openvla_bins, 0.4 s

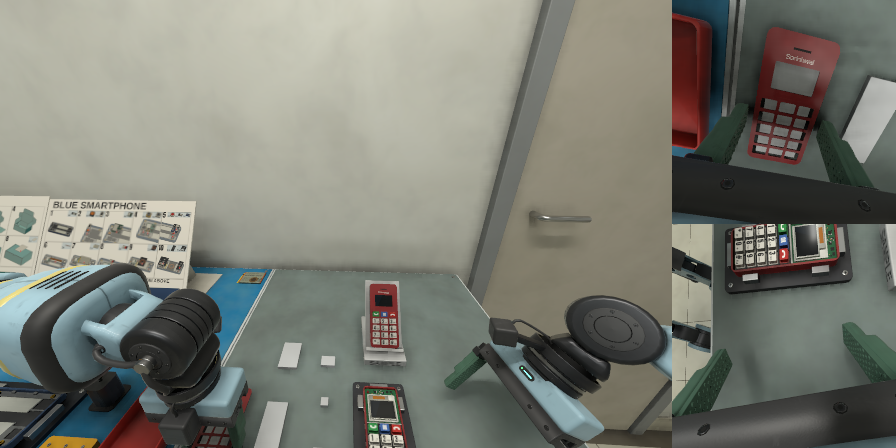R 201 284 318, -56 79 26, -9 -37 92, 109. L -182 314 333, 0 93 37, 100 2 -5, 68. Base. Head 22 22. Camera 437, 0 -93 -38

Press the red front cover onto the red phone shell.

128 128 128 128 128 128 252 128 129 129 128 128 128 158 128 128 128 128 128
